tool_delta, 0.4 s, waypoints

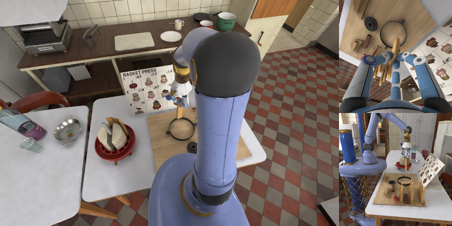R 54 547 457, 2 100 -1, -38 1 92, 5, tips 0 -14 147, 7 5 144, -6 5 145. Base. Head -13 54. Camera 832, 0 81 58, 100 0 0

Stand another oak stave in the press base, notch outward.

R609535466501500491495t500517491i497488496m504486494 B500500500
